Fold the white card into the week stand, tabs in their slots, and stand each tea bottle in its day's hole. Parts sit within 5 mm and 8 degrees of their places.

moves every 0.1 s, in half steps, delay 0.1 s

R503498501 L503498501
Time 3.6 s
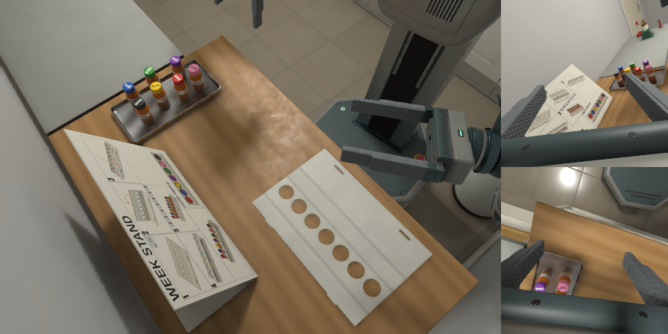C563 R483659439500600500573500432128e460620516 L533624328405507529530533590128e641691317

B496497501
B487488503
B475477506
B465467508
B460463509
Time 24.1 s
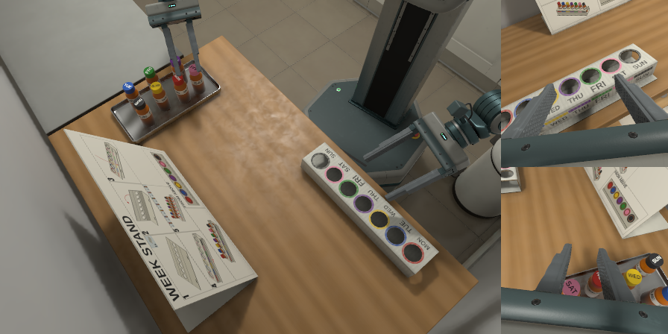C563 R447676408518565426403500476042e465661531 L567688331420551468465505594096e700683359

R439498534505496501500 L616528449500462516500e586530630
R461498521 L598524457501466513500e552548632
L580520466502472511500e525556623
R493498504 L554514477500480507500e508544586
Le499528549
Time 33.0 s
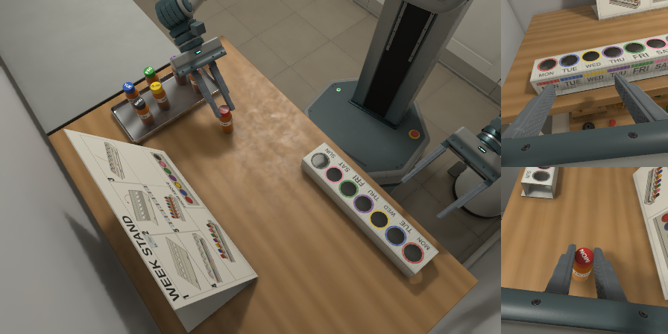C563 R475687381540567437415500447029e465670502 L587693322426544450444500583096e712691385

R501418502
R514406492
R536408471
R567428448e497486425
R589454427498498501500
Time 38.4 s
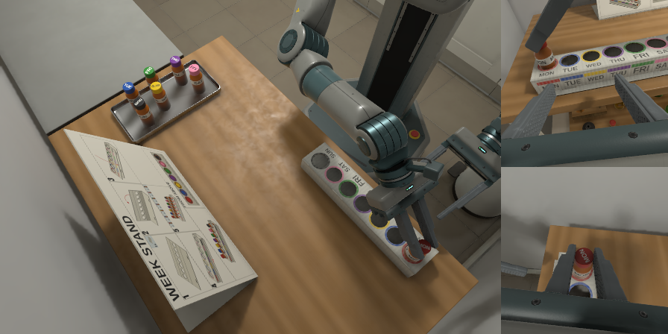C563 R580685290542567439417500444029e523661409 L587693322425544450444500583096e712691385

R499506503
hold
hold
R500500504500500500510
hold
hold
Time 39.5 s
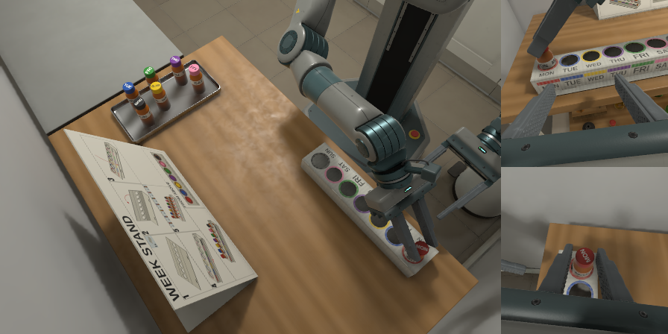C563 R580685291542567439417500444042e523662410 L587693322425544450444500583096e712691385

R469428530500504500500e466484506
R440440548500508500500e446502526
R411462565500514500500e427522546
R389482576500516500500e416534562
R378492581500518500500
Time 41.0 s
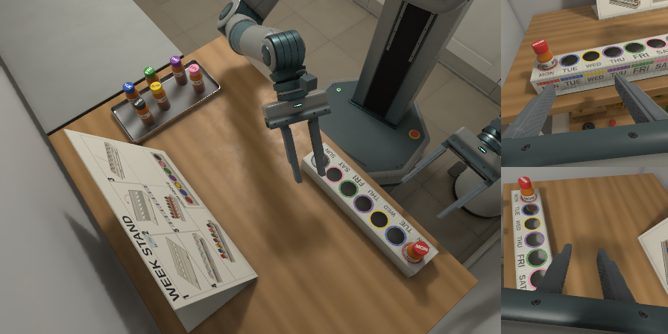C563 R519675332519567428403500475042e482672450 L587693322425544450444500583096e712691385

R374498585500520500500
R376500584500520500500
R376500584501520502500
R376500584501522502500
R376500584502522499500
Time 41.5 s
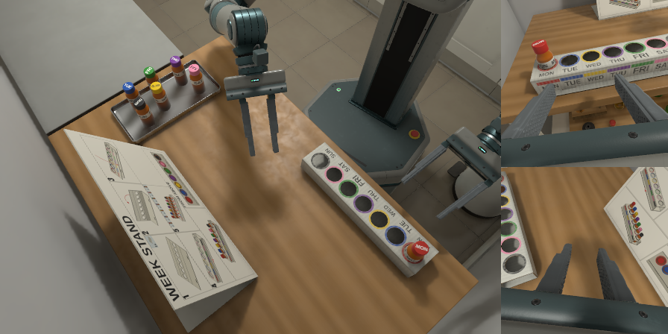C563 R496675346510567426401500487042e474673466 L587693322425544450444500583096e712691385

R376498584500522500500
R376500584500520500500
R376500584500520500500
R374498585500520500500
R376500584500520500500
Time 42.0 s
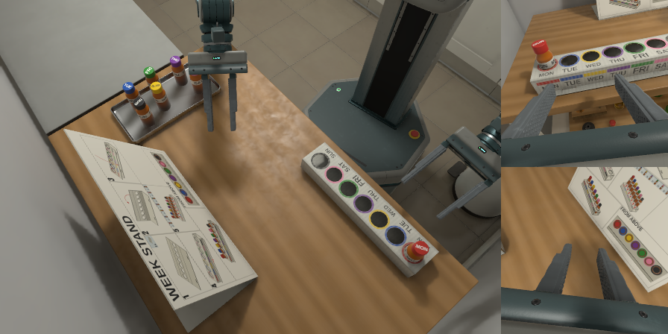C563 R469676364498567426400500503042e466670489 L587693322425544450444500583096e712691385

R376498584500520500500
R376500584500520500500
R376498584500522500500
R377500586501522502500
R377498586501522502500
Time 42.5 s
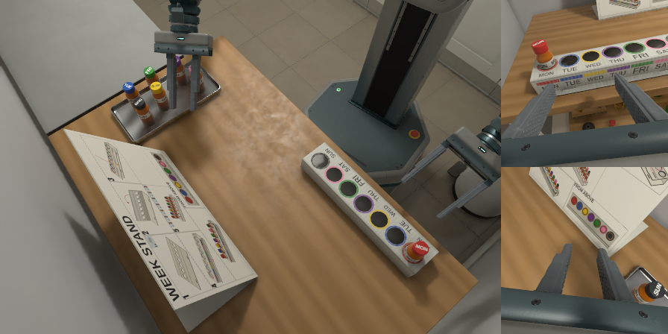C563 R447676379489567426401501515042e463666504 L587693322425544450444500583096e712691385

R377498586501520502500
R378500585500520500500
R377498583500520500500
R388500577500520500500
R400498570500518500500
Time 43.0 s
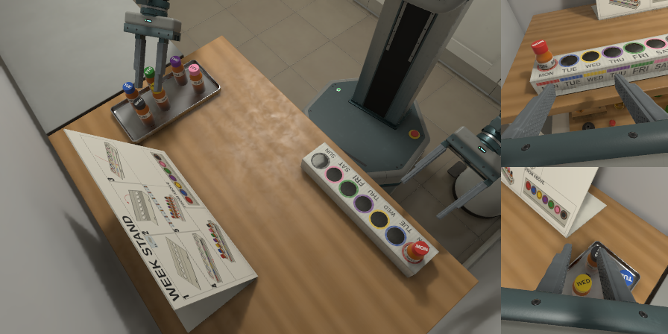C563 R420676397478567429405501530042e462660520 L587693322425544450444500583096e712691385

R419498559500514500500
R435496546499512503500
R459498529
hold
hold
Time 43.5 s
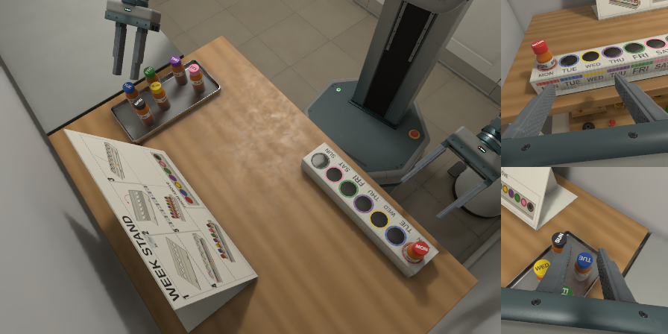C563 R408676405473567431407500536042e462657524 L587693322425544450444500583096e712691385

hold
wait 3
R504498500
R506498499
hold
hold
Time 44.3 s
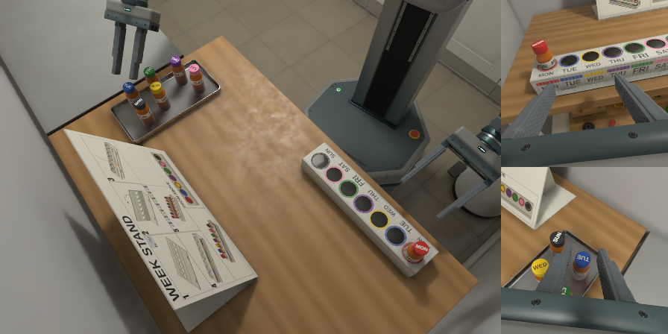C563 R408676405472567431407500537042e462657525 L587693322426544450444500583096e712691385

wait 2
R501510497
R499524494
R498538489
R497542488
R497540488500500500500
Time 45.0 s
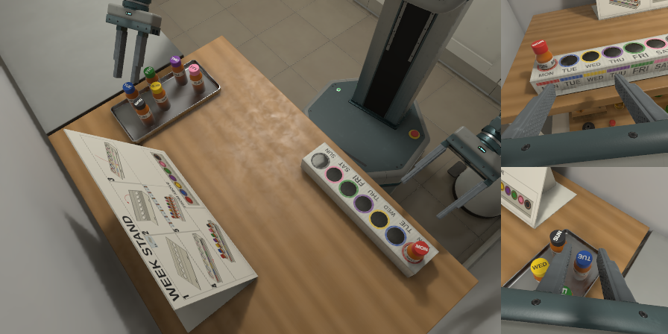C563 R408680404473567431407500537042e462659524 L587693322426544450444500583096e712691385

R498534489
R499522494
hold
hold
R501498502500500500471
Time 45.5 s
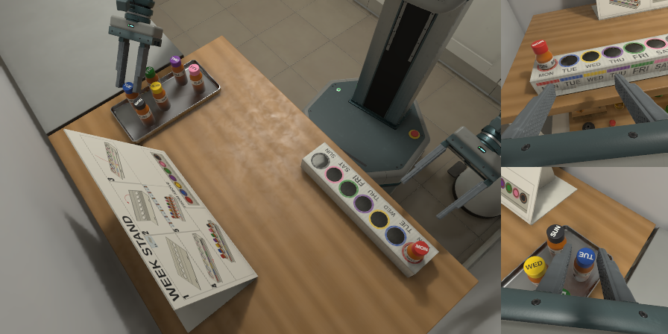C563 R407686402473567431407500537042e463662522 L587693322426544450444500583096e712691385

hold
hold
hold
R503494501
R503476501
R503454501
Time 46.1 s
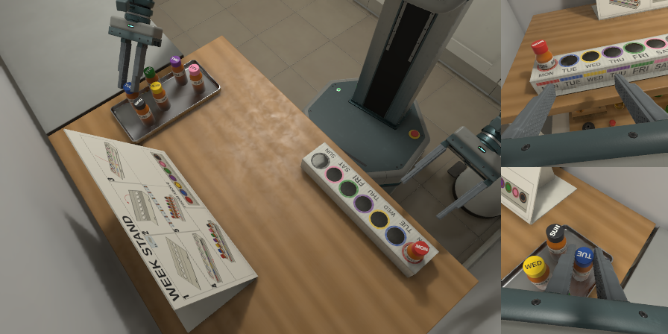C563 R407686402473567431407500537029e463662522 L587693322426544450444500583096e712691385

R501426502
R501402502
R503380501e477460477
R511370496500498500500
R540388478500494500500
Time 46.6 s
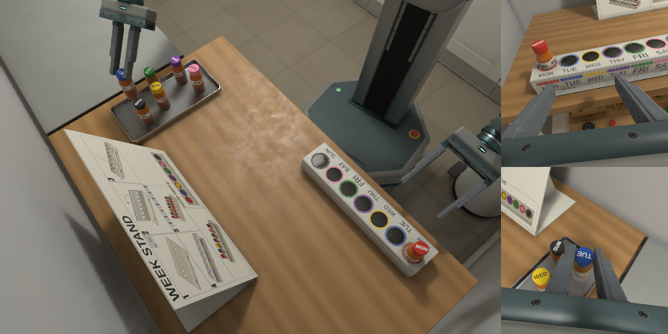C563 R407670402473567431407500537029e460656521 L587693322426544450444500583096e712691385

R575420457500490500500
R603456438500486500500
R617480427500484500500
R626496422500482500500
R628502422500482500500
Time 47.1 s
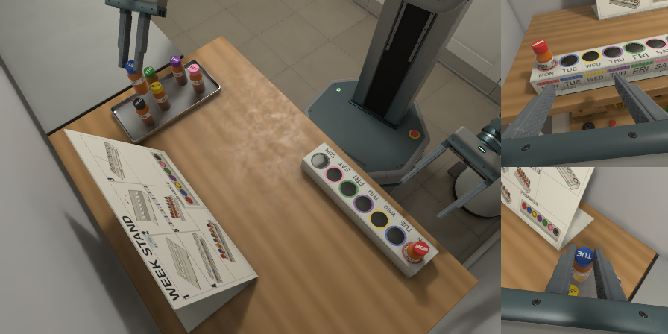C563 R425658391479567429404500529029e458654511 L587693322426544450444500583096e712691385

R630504421500482500500
R628506422499482498500
R628506422499480498500
R630506421497480499500
R630506421498480501500
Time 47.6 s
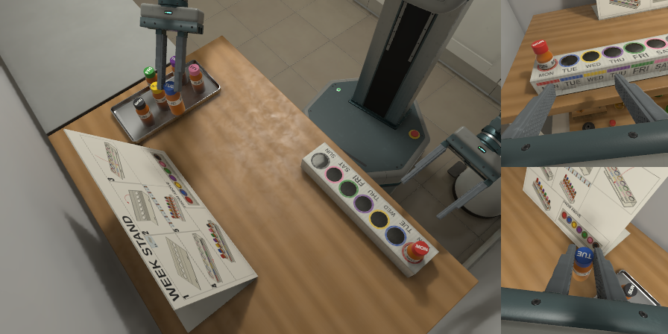C563 R447659377487567427402500518029e459657500 L587693322426544450444500583096e712691385

R630506421500482500500
R628506422500482500500
R628506422500482500500
R628506422499482498500
R629504424499480498500
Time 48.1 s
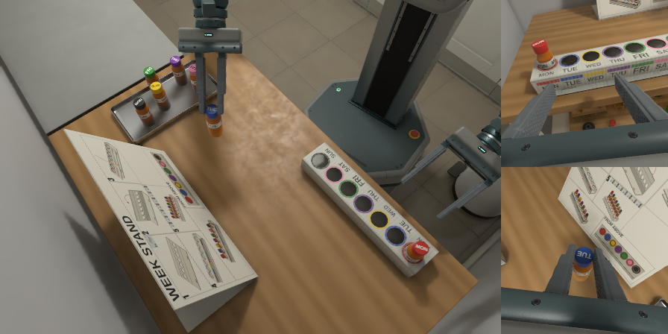C563 R473661361496567426400500506029e462662483 L587693322426544450444500583096e712691385

R628504425499482498500
R628506425500482500500
R627506424498482501500e549516400
R627506424498482501500
R627506424498482501500
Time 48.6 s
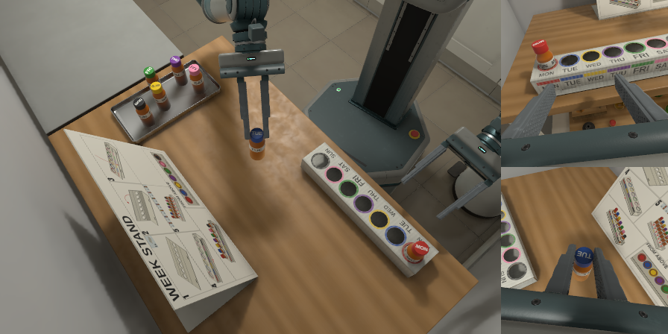C563 R498662345505567426400500493029e469664463 L587693322426544450444500583096e712691385

R628506425500482500500
R628506425500482500500
R628506425499482498500
R628506425499482498500
R628506425497482499500
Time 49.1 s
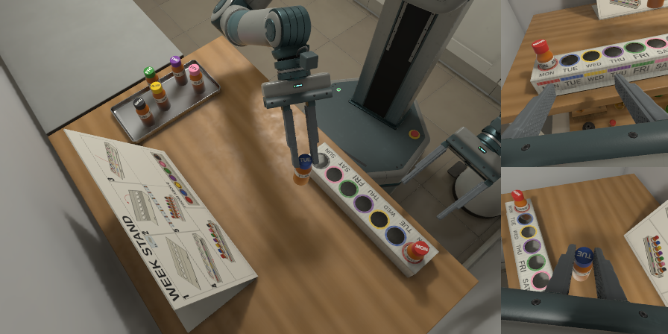C563 R525664328515567428402500480029e483665441 L587694322426544450444500583096e712691385

R626504426498482501500
R627504428498482501500
R627504428500482500500
R627506428500482500500
R624506427499482498500
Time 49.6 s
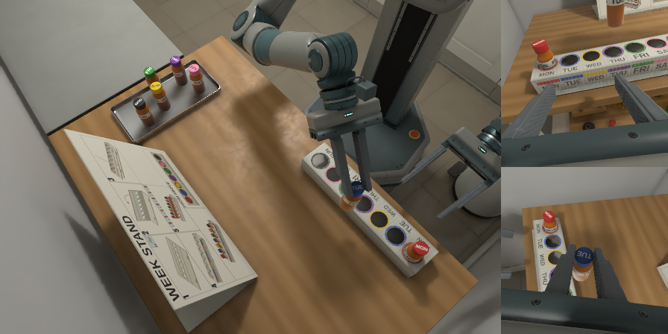C563 R550666313524567430405500468029e497662424 L587693322426544450444500583096e712691385

R619506430497482499500e587484431
R605510439497484499500
R588518449498488501500
R559528467498492501500
R534532482
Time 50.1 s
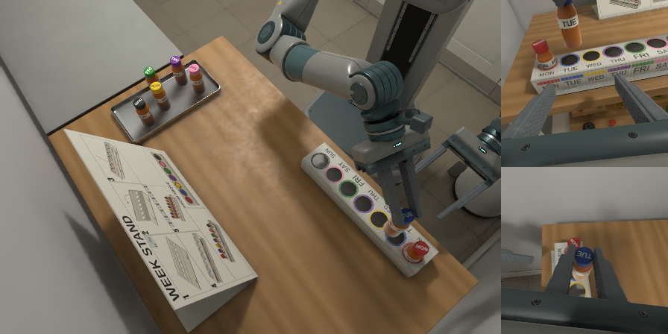C563 R570669301531567432409500459029e510660415 L587693322426544450444500583096e712691385

R513526494
hold
R502504503
hold
hold
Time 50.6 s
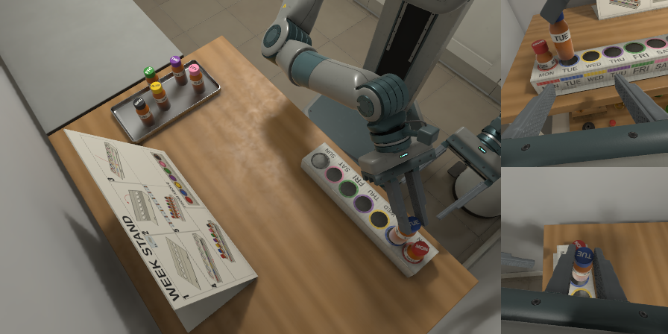C563 R572673299531567433409500458029e514661414 L587693322425544450444500583096e712691385

R499496503
hold
hold
R496496505
R496496505
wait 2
R499496503
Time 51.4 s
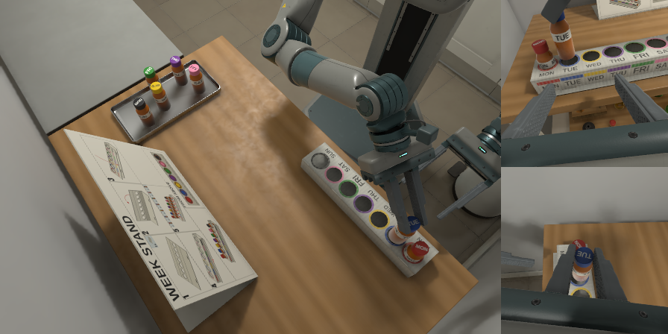C563 R572673300532567433409500458029e513661414 L587693322425544450444500583096e712691385

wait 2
R500500504
R500504507
R500510507
R499516505
R500524504
R499530503
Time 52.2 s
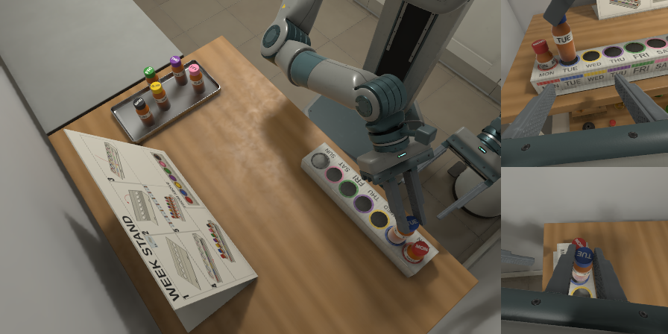C563 R572674300531567432409500457029e513662415 L587693322425544450444500583096e712691385

R499538503
R499550503
R499562503
R496570500
R496568500
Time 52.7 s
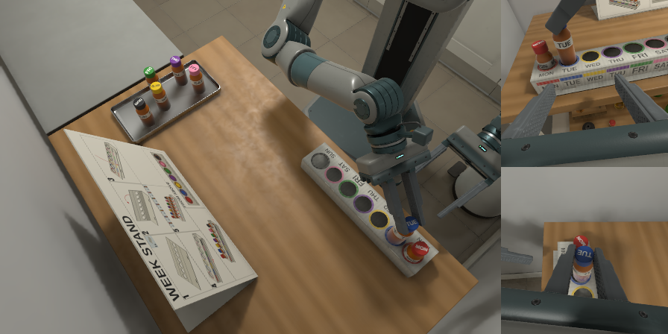C563 R573678301532564430410498457029e514667417 L587693322425544450444500583096e712691385

R501530497
hold
hold
R499496505500500500500
hold
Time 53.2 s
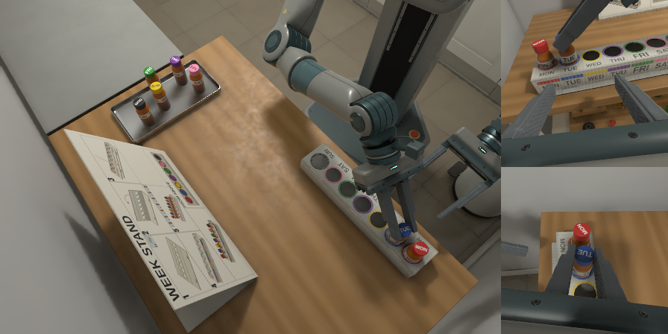C563 R572686300531567432409500458029e514668418 L587693322425544450444500583096e712691385

hold
hold
R501496502500500500510
hold
hold
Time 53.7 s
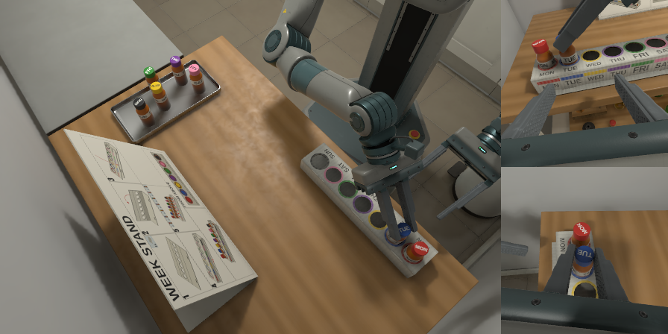C563 R572686300532567433409500457039e514668418 L587693322425544450444500583096e712691385

R499498503
R499488505
R496470509
R488448519500502500504
R476430531
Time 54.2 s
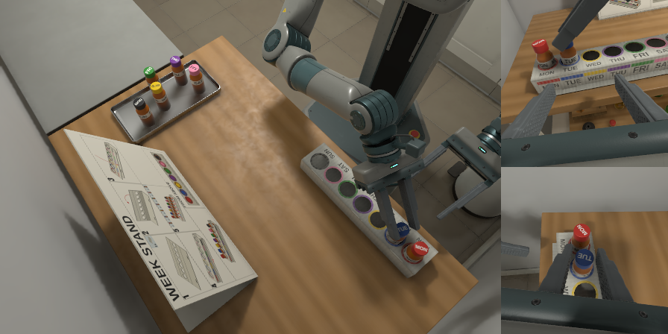C563 R572683301531567433409500458043e513667417 L587693322425544450444500583096e712691385

R453432547500506500500
R422452564500510500500e440506541
R395476577500514500500
R381490586500518500500
R374498590500518500500
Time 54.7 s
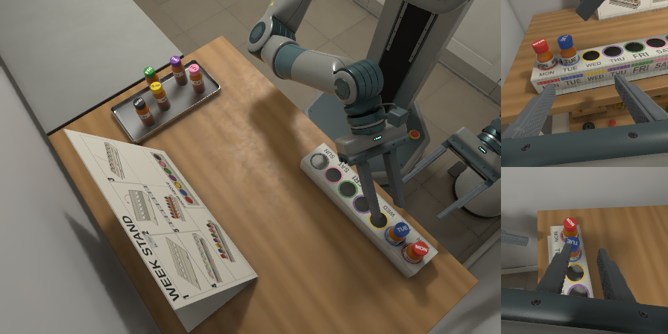C563 R559674311527567431407500463043e505666422 L587693322425544450444500583096e712691385

R374500593500520500500
R374500593500518500500
R374502593500518500500
R373500591500518500500
R373502591502518499500
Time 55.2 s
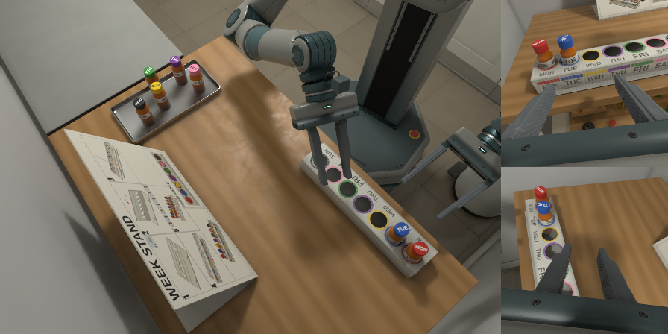C563 R535674328519567428403500475043e489671440 L587693322425544450444500583096e712691385

R373502591502520499500
R373500591502520499500
R374500593501520502500
R374500593501518502500
R374500593500518500500
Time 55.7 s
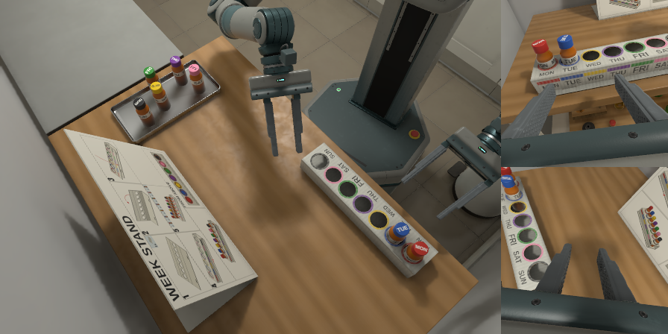C563 R509675346509567426401500488043e476673461 L587693322425544450444500583096e712691385

R375500592500518500500
R373498591500518500500
R373500591500520500500
R373500591500520500500
R375500592500520500500
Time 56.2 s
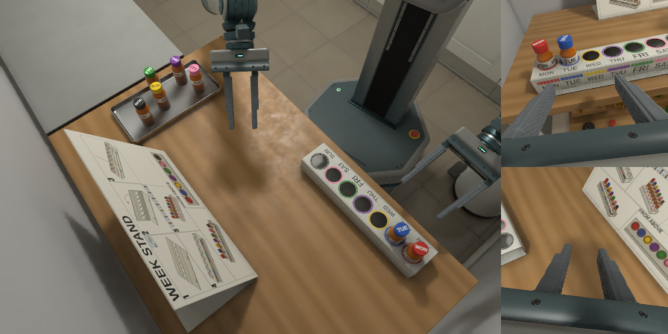C563 R482675365499567426400501502043e466670488 L587693322425544450444500583096e712691385

R374500593501518502500
R374498593501518502500
R374500593501518502500
R375500592500520500500
R375500592500520500500
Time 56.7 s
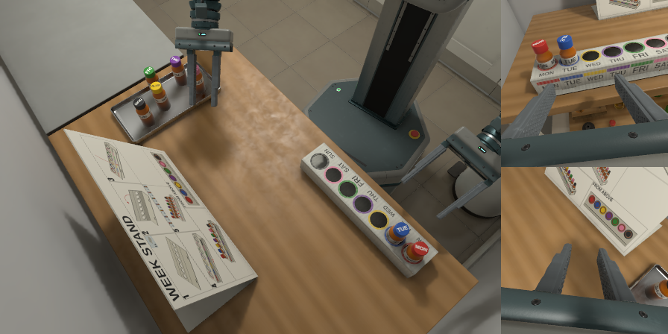C563 R457676383489567427401500515043e463664510 L587693322425544450444500583096e712691385

R375498592500520500500
R379498587500518500500
R390498581500516500500
R405500571501514502500
R423498558501512502500
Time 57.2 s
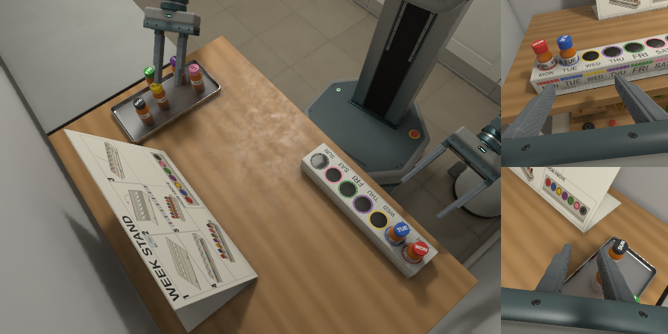C563 R436676398482567428403501525043e462659524 L587693322425544450444500583096e712691385

R448498541501510502500
R470498523
hold
hold
hold
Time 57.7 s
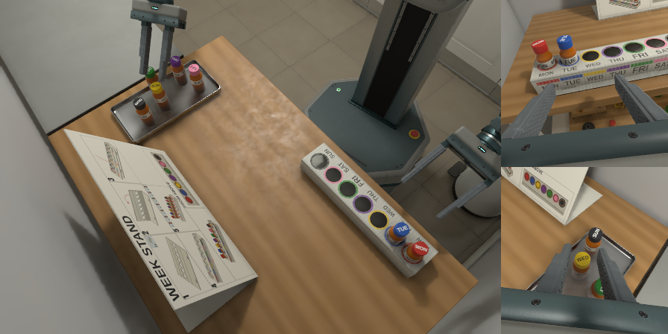C563 R427676405477567430405500531043e463655531 L587693322426544450444500583096e712691385

hold
hold
hold
R504498500
hold
R505500501
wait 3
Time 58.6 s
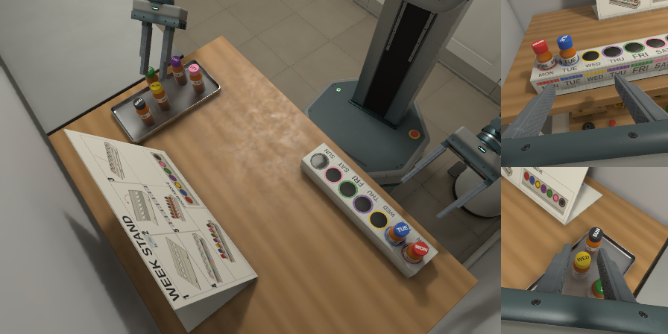C563 R427676405477567430405500531043e463655531 L587693322426544450444500583096e712691385

R501510497
R500524493
R500538488
R499544487
R497542488
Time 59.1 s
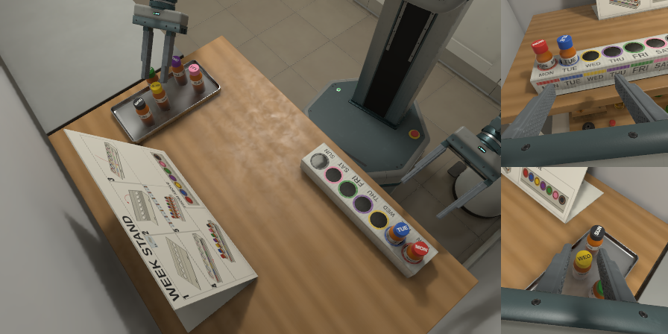C563 R427681403478567430405500530043e463658530 L587693322426544450444500583096e712691385

R498534489
R500520493
hold
hold
R501500502500500500470
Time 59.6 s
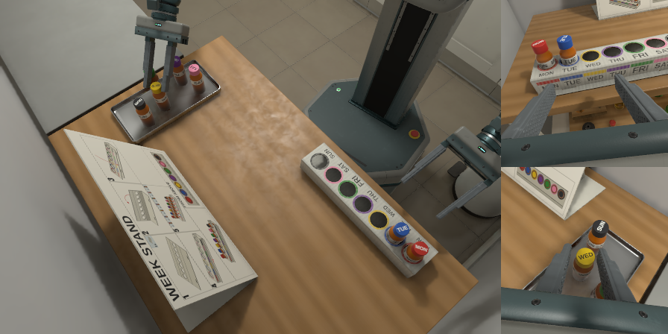C563 R426686401477567430405500530043e464660528 L587693322426544450444500583096e712691385

hold
hold
hold
R503496501
R503478501
R501456502
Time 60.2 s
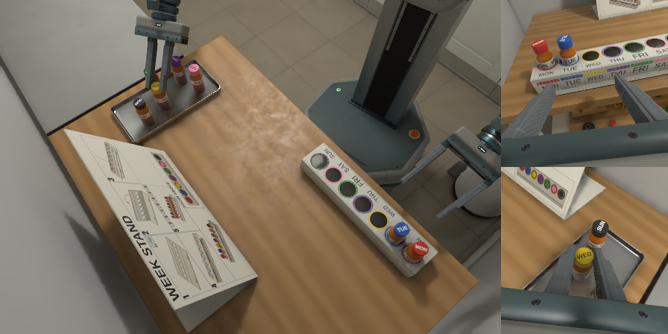C563 R426686402478567430405500530029e464660528 L587693322426544450444500583096e712691385

R501426502
R506408499
R530406484500496500500
R560416464500490500500
R590442444500486500500
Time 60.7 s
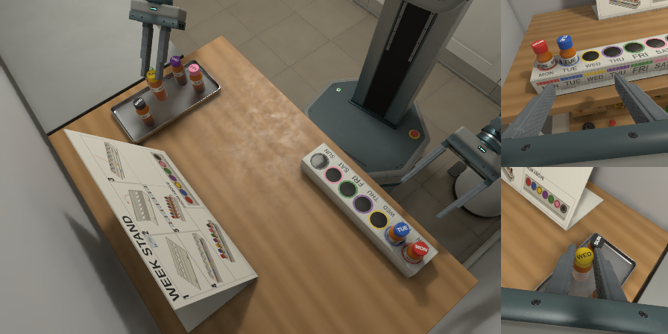C563 R429670400479568429404500529029e461655525 L587693322426544450444500583096e712691385

R609468429500482500500
R618488421498482501500
R624496418497480499500
R626498419497480499500
R625498420499480498500
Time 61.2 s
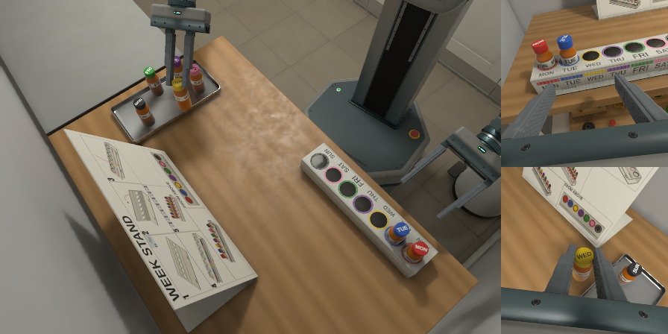C563 R452667385487567427401500517029e460660510 L587693322426544450444500583096e712691385

R625498420500480500500
R625498420500480500500
R624496418500480500500
R625498420500480500500
R625498420500480500500
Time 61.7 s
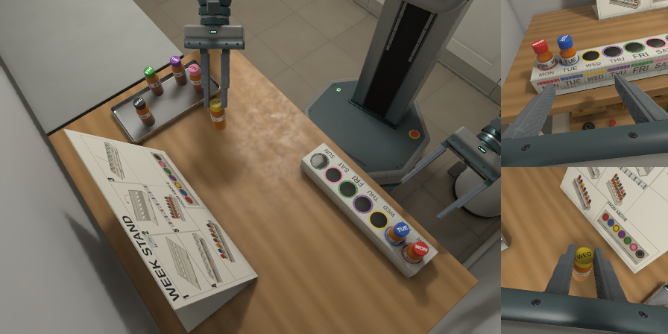C563 R476667368497567426400500504029e463664490 L587693322426544450444500583096e712691385

R625498420500482500500
R625498420497482499500
R626498422499480498500
R623498421499480498500
R623498421500480500500
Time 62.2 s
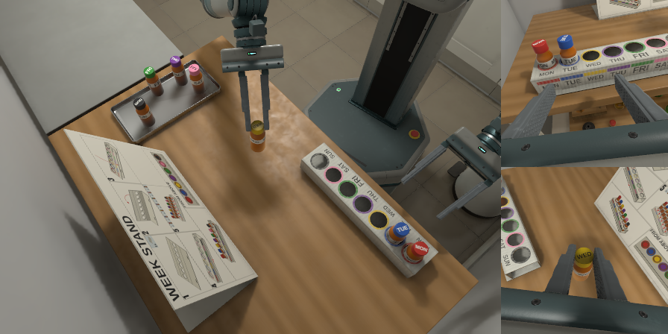C563 R498667354506567426400500492029e468667473 L587693322426544450444500583096e712691385

R623498421498482501500
R624498423498482501500
R624498423498482501500
R622498424500480500500
R624498423500480500500
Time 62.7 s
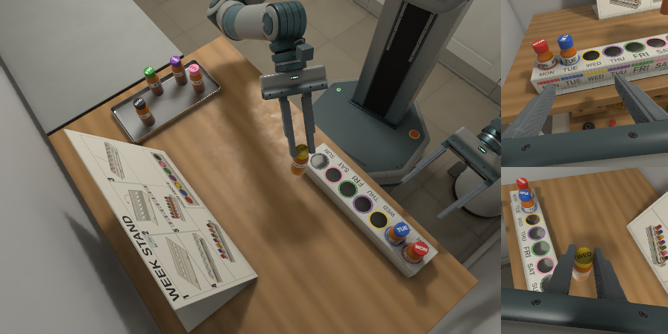C563 R525667336516567428402500478029e479667448 L587693322426544450444500583096e712691385

R622498424499480498500
R622496424497482499500
R622496424497482499500
R621496425498482501500
R615498428500482500500
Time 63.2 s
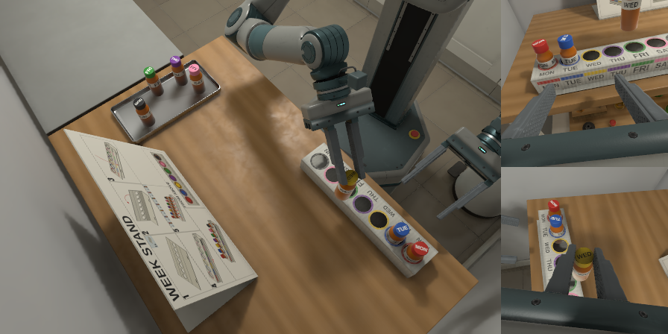C563 R546668322525567430406500467029e490665433 L587693322426544450444500583096e712691385

R603504438500484500500
R584514449499486498500
R558524468
R532530483
R513526494
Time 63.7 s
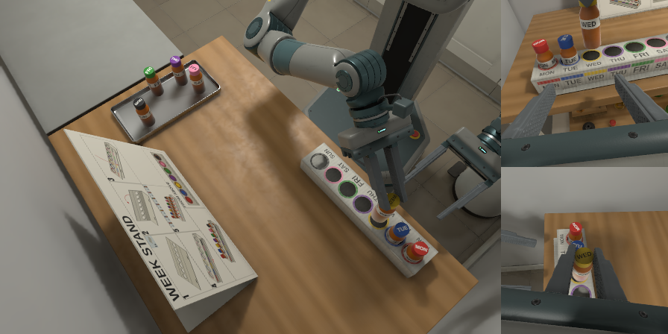C563 R565671310532567433409501458029e503663421 L587693322425544450444500583096e712691385

R504514500
hold
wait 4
R498496504
R496496505
hold
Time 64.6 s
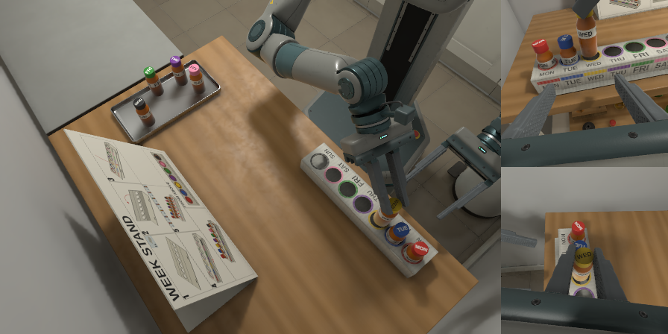C563 R565673310532567433409501458029e504664421 L587693322425544450444500583096e712691385

hold
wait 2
R498500501
R496504500
R496512500
R497518502
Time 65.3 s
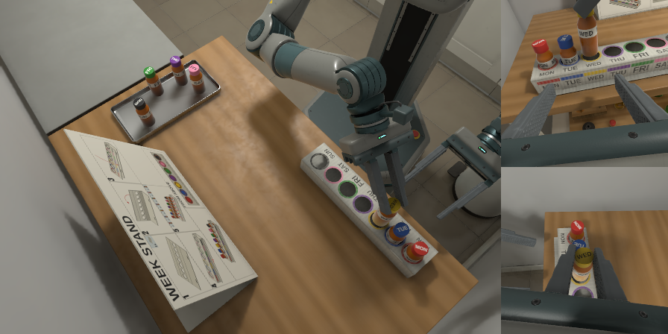C563 R564674310532567433409501458029e504664421 L587693322425544450444500583096e712691385

R499524503
R502528503
R502534503
R499540503
R499542503
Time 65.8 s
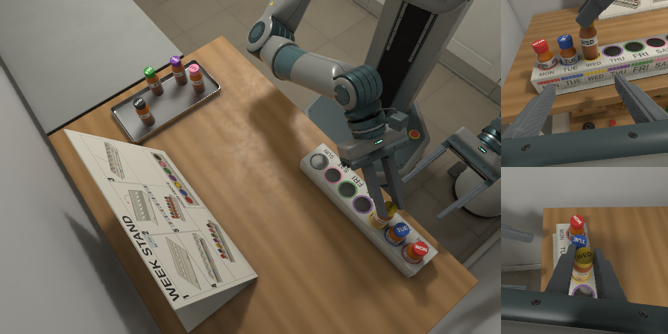C563 R564679310532567433409501458029e504668423 L587693322425544450444500583096e712691385

R499538503
R499528503
R499518503
hold
hold
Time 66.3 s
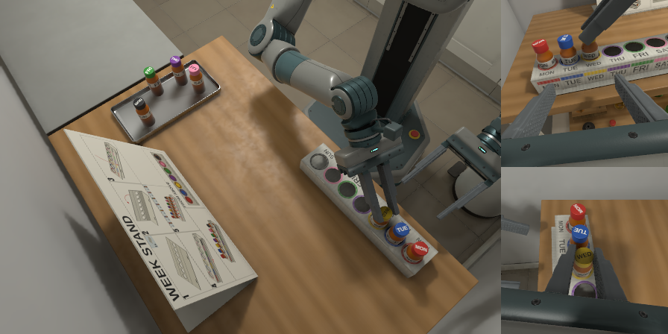C563 R564686310532567433409501458029e505671425 L587693322425544450444500583096e712691385

hold
R499502503501500502510
hold
hold
hold
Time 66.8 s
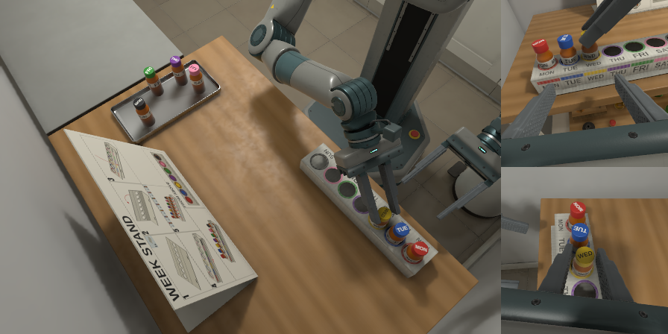C563 R564687310531567433409500458039e505671425 L587694322425544450444500583096e712691385

R501486506
R499470510
R491448517500500500504
R480430529500502500500
R458432546500506500500
